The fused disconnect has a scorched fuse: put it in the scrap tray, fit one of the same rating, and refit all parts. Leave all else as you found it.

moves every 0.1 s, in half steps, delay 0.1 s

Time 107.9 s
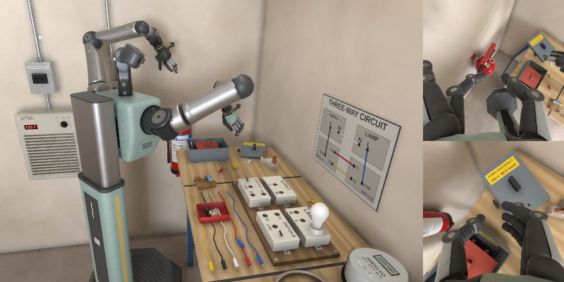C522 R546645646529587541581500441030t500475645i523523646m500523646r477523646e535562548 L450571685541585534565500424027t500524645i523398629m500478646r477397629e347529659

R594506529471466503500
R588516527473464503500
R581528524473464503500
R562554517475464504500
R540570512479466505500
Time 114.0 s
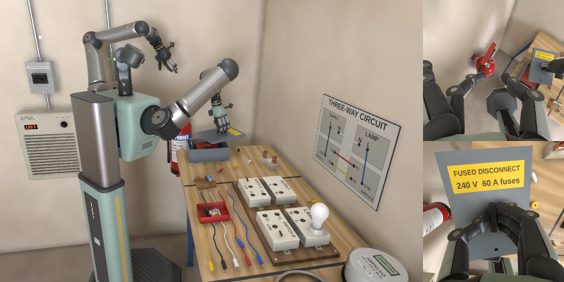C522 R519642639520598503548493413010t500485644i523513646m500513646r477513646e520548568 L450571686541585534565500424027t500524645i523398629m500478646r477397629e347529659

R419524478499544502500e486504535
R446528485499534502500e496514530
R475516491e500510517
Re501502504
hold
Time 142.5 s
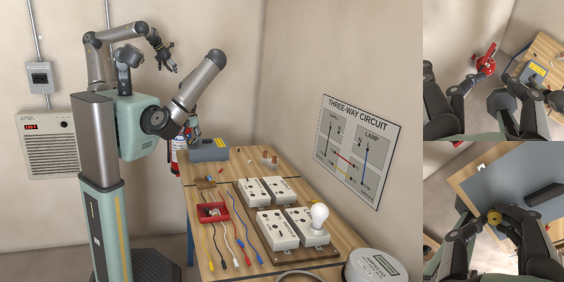C522 R479656630502600499595498468023t500481644i523513644m500522647r477512644e509540575 L450571686541585534565500424027t500524645i523398629m500478646r477397629e347529659

R503498499503622499500i500502501m500491498
R501498498501620498500m500491497
R501498498502620501500t500507498i500499500m500490497r500499500e518518502
R501498498503618499500t500508498
R501498498503620499500
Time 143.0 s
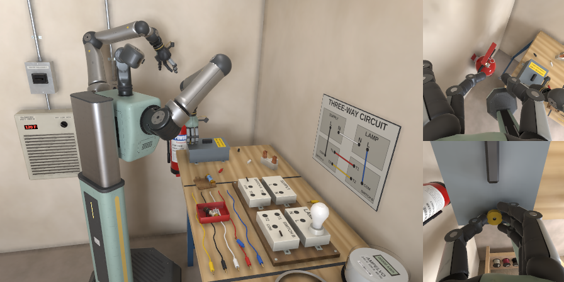C522 R479656630500600498512498401023t500480644i523515646m500521647r477514645e514545575 L450571686541585534565500424027t500524645i523398629m500478646r477397629e347529659

R501498498503618499500m500489497
R501498498503618499500t500507498m500491498e516518497
R499498497503618499500t500505498i500501500r500501500
R499498497503620499500t500504499m500492498r500502501
R499498497502620501500t500503499i500502500e515518499
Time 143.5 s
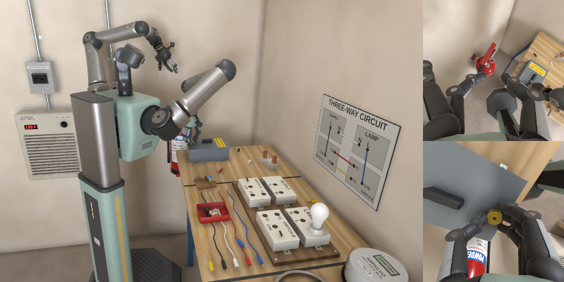C522 R480656630498600500411498454024t500480645i523514645m500522647r477514645e520552575 L450571686541585534565500424027t500524645i523398629m500478646r477397629e347529659

R499498497502618501500t500503499m500493498
R499498497503618499500t500503499
R499498497501620498500r500501500e508514503
R498498499501620498500t500504499m500492498
R498498499503620499500
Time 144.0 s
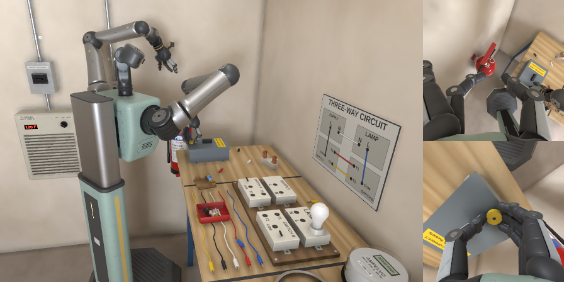C522 R480656630498600501413498550024t500480645i523516645m500521647r477515646e523555574 L450571686541585534565500424027t500524645i523398629m500478646r477397629e347529659

R498498499503618499500t500505498e507512505
R499498497503618499500t500505498m500495498
R498498499503620499500t500502500m500498500
R498498499503602499500t500500501m500501500e502508507
R498496499500520500500t500499500i500501500m500501500r500501500
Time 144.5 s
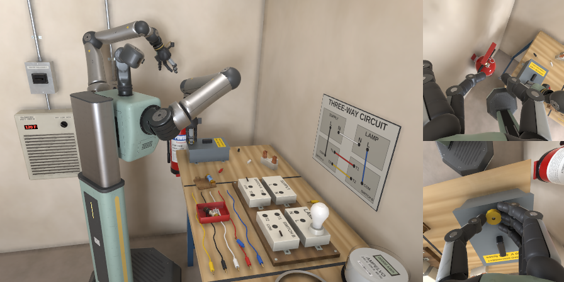C522 R479656630500600502504498600025t500478646i523516646m500521647r477515646e525559576 L450571686541585534565500424027t500524645i523398629m500478646r477397629e347529659

R499496497499432502500i500502500m500502500r500502500
R501496498497390501500t500499499e496488492
R501496498498384499500t500498499i500504500m500504500r500504500
R501496498498380499500t500495499i500507500m500505499r500507500e491484495
R501498498497380501500i500507501r500507501
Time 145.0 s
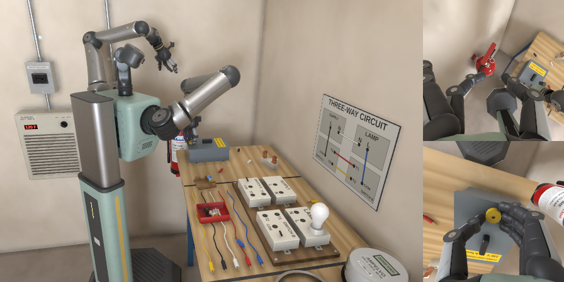C522 R479655630499600502440498580030t500476645i523519646m500524647r477518646e524557575 L450571686541585534565500424027t500524645i523398629m500478646r477397629e347529659

R501498498497380501500t500497500m500501500r500506501e490486499
R498500499499382502500t500499500
R500498500499382502500m500499500e489484502
R500498500497380501500i500501500
R498498499498382499500e483482505
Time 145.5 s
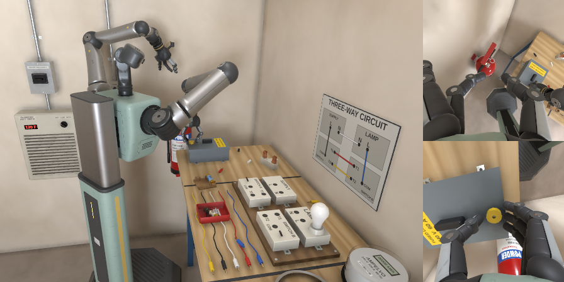C522 R480655630498600500402498481036t500472645i523525646m500526647r477525647e522553574 L450571686541585534565500424027t500524645i523398629m500478646r477397629e347529659

R498500499499382502500
R499498497497382501500e482482504
R499498497498382499500
R498498499500380500500e479478505
R496500499499380502500
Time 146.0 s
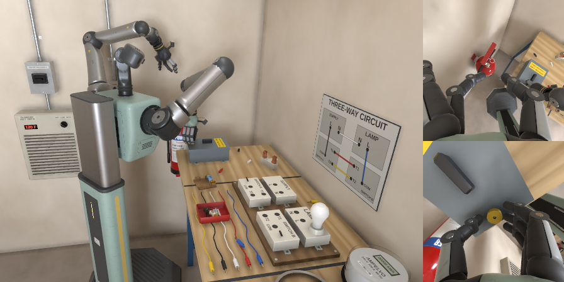C522 R479655630500600498484498401035t500472645i523525646m500525647r477525647e516547575 L450571686541585534565500424027t500524645i523398629m500478646r477397629e347529659

R499498497497382501500e480482502
R499500496497382501500
R499498497499384502500e479480499
R497498497499382502500
R499498497500382500500
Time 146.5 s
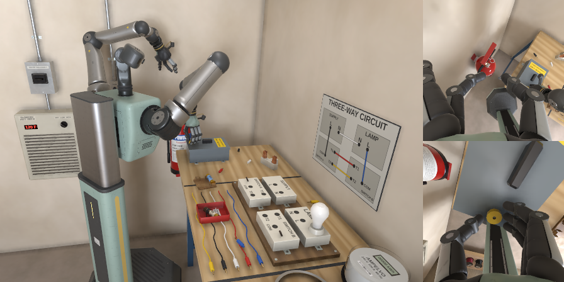C522 R479655630501600499581498441035t500472645i523525646m500525647r477525647e511542575 L450571686541585534565500424027t500524645i523398629m500478646r477397629e347529659

R499500496498382499500e482484498
R499500496497382501500
R499502496497382501500t500502500i500499500m500498500r500498500e484484497
R499502496499382502500t500505500i500495500m500495500r500495500
R499502496499388502500t500505500r500495500
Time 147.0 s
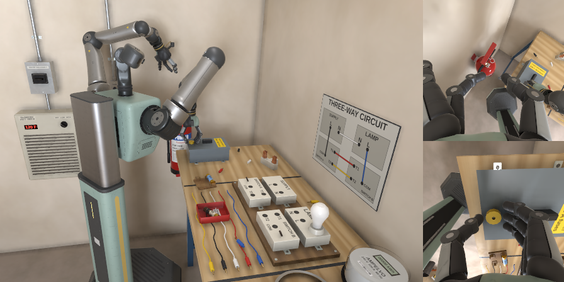C522 R479655630502600500593498536034t500473645i523525646m500525647r477524647e507538574 L450571686541585534565500424027t500524645i523398629m500478646r477397629e347529659

R501500498499430502500t500505500i500495500m500495500r500495500e490492499
R501500498500474500500t500505500i500495500m500495500r500496500
Rt500506498i500498499m500497499r500497499
R499498497t500515494i500494498m500493497r500493497
R499498497500508500500t500522490i500491496m500488495r500490496
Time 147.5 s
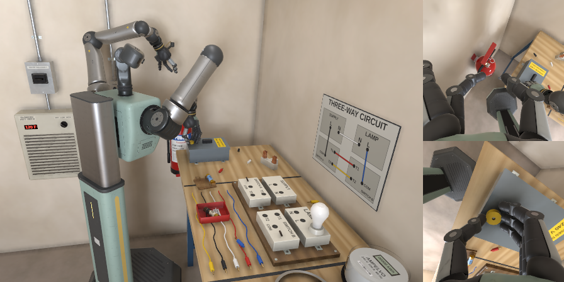C522 R479656630501600501570498571024t500479644i523518646m500521647r477517646e505536573 L450571686541585534565500424027t500524645i523398629m500478646r477397629e347529659

R500498500500550500500t500523489i500490496m500486495r500490496
R502498501503594499500t500522489m500484494r500493497
R501496503503614499500t500523490i500494499m500480494r500494499
R503496503503618499500t500521491i500497500m500480494e514516507
R504496501503620499500t500520491r500498500
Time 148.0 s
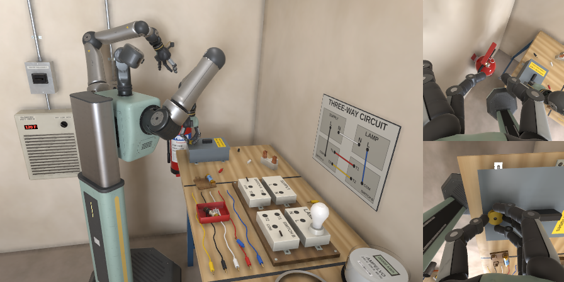C522 R478656630502600500600498502022t500483643i523507642m500523647r477506642e508540575 L450571686541585534565500424027t500524645i523398629m500478646r477397629e347529659

R506496500503620499500t500518492i500500501r500500501
R504498499503620499500t500515494i500502501m500484495r500502501e518518504
R504498499501620498500t500513495i500503501m500486496r500504501
R505496498501618498500t500511496i500504501m500487496r500504501
R503496497503620499500t500509496i500504501r500504501e522520497
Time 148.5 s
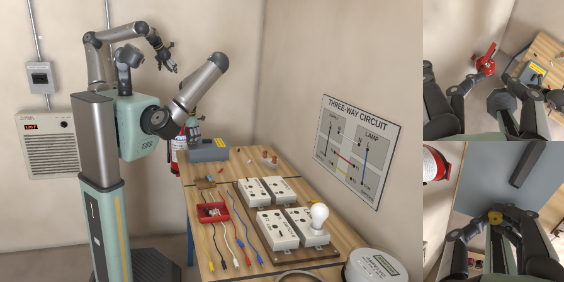C522 R479656631501600498547498412022t500483644i523509643m500523647r477508643e513545576 L450571686541585534565500424027t500524645i523398629m500478646r477397629e347529659

R503498497503618499500t500509497i500503501m500486496
R501498496503616499500e520518497
R501498496503618499500t500511496i500499500m500484495r500499500
R501498496503618499500e518518496
R499498496503616499500
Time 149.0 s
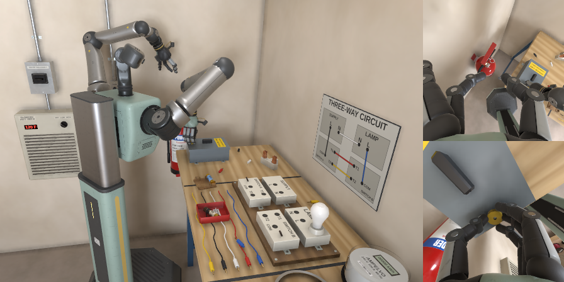C522 R480656630499600498453498412023t500482644i523511644m500522647r477510644e517549575 L450571686541585534565500424027t500524645i523398629m500478646r477397629e347529659

R499498496503618499500
R499498497503618499500e516516497
R497498497503618499500t500511496i500501501m500486496r500501501
R497496497503616499500
R496498499502618501500t500510496e511514500
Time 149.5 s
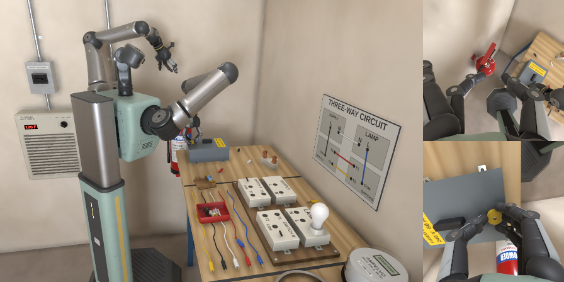C522 R480656630498600500400498501022t500481645i523511644m500522647r477509644e522553574 L450571686541585534565500424027t500524645i523398629m500478646r477397629e347529659

R496498499503618499500m500487496
R496498499503610499500t500509497i500501500r500501500
R498498499500570500500m500488497
R498498499500526500500t500509497
hold
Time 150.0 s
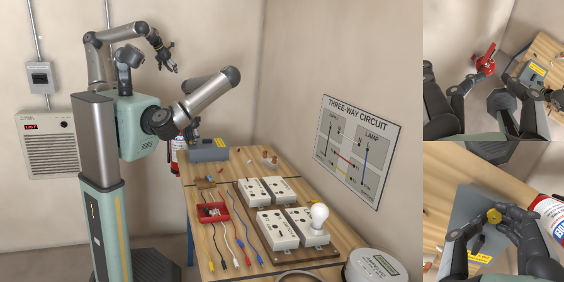C522 R480656630499600501435498576023t500480645i523512645m500522647r477511645e524557574 L450571686541585534565500424027t500524645i523398629m500478646r477397629e347529659

hold
R496498499501550498500e499500504
R496498499503590499500
R494498498502568501500
hold
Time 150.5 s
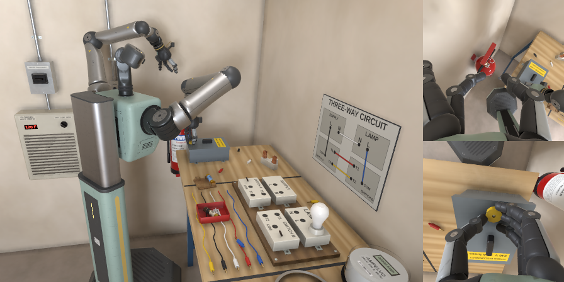C522 R481656630500600502472498596022t500480645i523512645m500520647r477511645e525558575 L451571686541585534565500424027t500524645i523398629m500478646r477397629e347529659

hold
hold
R492498499t500507497m500492497
Rt500503499m500497499
Rt500501500m500501500
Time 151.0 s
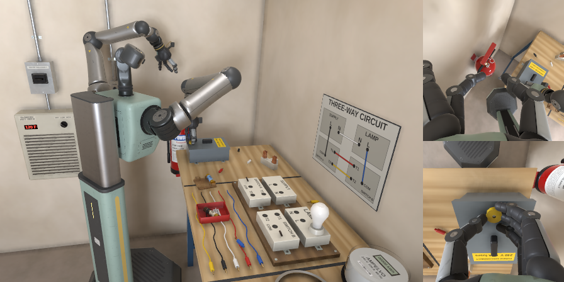C522 R480656630500600502474498596024t500479645i523512645m500521647r477511645e525558575 L450571686541585534565500424027t500524645i523398629m500478646r477397629e347529659

Rt500499500i500501500r500501500
Ri500502500m500501500r500502500
R496498499i500502500m500501500
Rt500498499i500504500m500503500r500504500
Rt500494499i500509501m500506500r500510501
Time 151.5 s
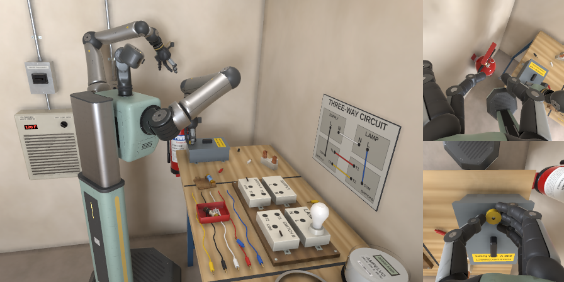C522 R479656630500600502473498596028t500477646i523513645m500522648r477512645e525558575 L450571686541585534565500424027t500524645i523398629m500478646r477397629e347529659

Rt500493499i500510501m500504499r500511501
Rt500495500i500509501m500502499r500510501
Rt500499500i500506501r500506501
hold
hold
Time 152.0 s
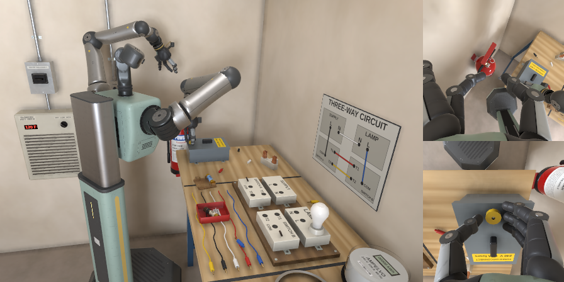C522 R479656630500600502473498596037t500472645i523525646m500526647r477525646e525558575 L450571686541585534565500424027t500524645i523398629m500478646r477397629e347529659

hold
R501494498t500498500i500503500m500502500r500503500
R501472498t500495500i500506500m500505500r500507500
R498448499505502498500t500491500i500509500m500509500r500510500
R499438502517500495500t500489500i500511500m500511500r500511500e494466462
R499440502526500492500t500488500i500512500m500512500r500511500
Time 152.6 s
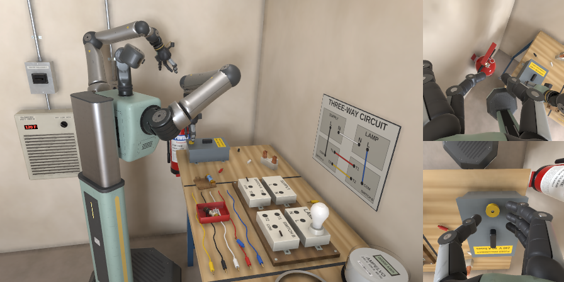C522 R480647630501600507474493596051t500465645i523534646m500534647r477534646e524553570 L450571686541585534565500424027t500524645i523398629m500478646r477397629e347529659

R501440504532500492500t500490500m500509500r500509500
R502442505533500490500i500506500
R502442507533500490500
R502442507533500490500
R500442506533500490500e498484451
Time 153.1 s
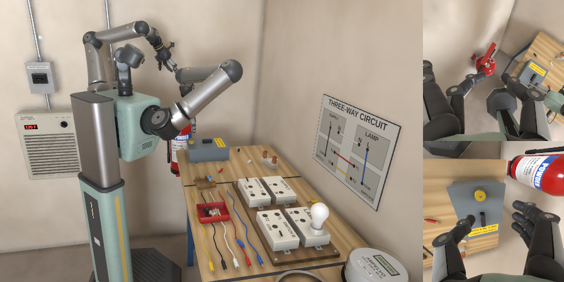C522 R480631633509593537472467590069t500456645i523543646m500543647r477543646e525548556 L450571686541585534565500424027t500524645i523398629m500478646r477397629e347529659

R500446506530500492500e497484454
R499466502519500494500
R500488500507500498500
hold
hold
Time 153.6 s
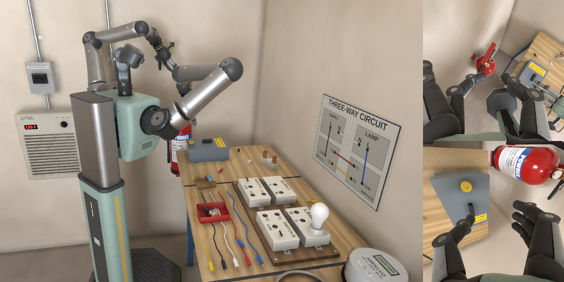C522 R481623634513586550471455584069t500456645i523543646m500543647r477543646e524546550 L450571686541585534565500424027t500524645i523398629m500478646r477397629e347529659

hold
R497498497
hold
R497498497
hold
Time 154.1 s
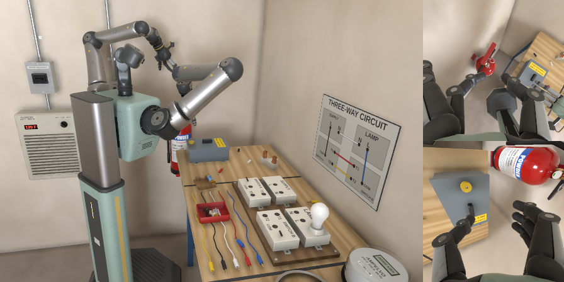C522 R480623634512586550471455584069t500456645i523543646m500543647r477543646e524546550 L450571686541585534565500424027t500524645i523398629m500478646r477397629e347529659

hold
hold
hold
hold
hold
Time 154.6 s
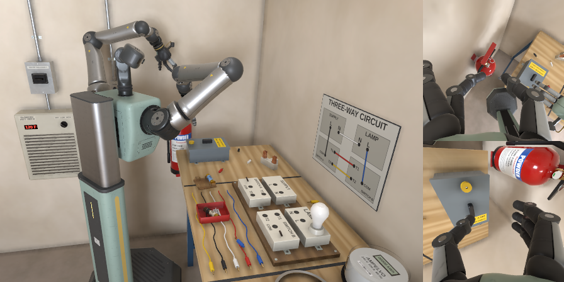C522 R480623634512586550471455584069t500456645i523543646m500543647r477543646e524546550 L450571686541585534565500424027t500524645i523398629m500478646r477397629e347529659

hold
hold
hold
hold
hold
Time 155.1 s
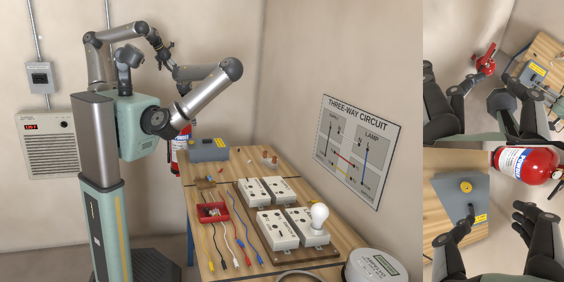C522 R480623634512586550471455584069t500456645i523543646m500543647r477543646e524546550 L450571686541585534565500424027t500524645i523398629m500478646r477397629e347529659

done
